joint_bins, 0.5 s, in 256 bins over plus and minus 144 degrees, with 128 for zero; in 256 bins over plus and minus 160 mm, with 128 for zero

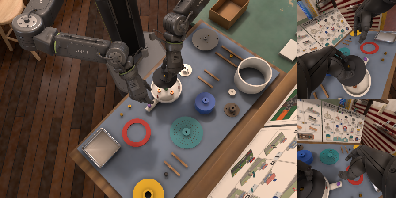R joints 109 39 -111 98 67 -54 95, 624 -120 1039, 11 35 -93, 95 -30 0, 24, tips 12 14 104, 12 65 105, 6 36 63, -8 34 55, -18 33 50. L joints 102 26 -105 97 70 -47 81, 565 -30 1011, -9 -36 -93, -99 17 3, 20, tips 14 -18 104, 13 -62 105, 5 -38 53, -8 -36 47, -18 -35 43. Torso joints 714. Base. Camera 983 -206 1904, -37 8 -92, 45 89 -11

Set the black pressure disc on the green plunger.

128 128 128 128 128 128 128 76 128 128 128 128 128 128 128 128 128 128 128 128 128 128 128 121 127 125 126 118 132 133 13 128 128 128 128 128 128 128 128 128 128 128 128 128 128 128 128 128 128 128
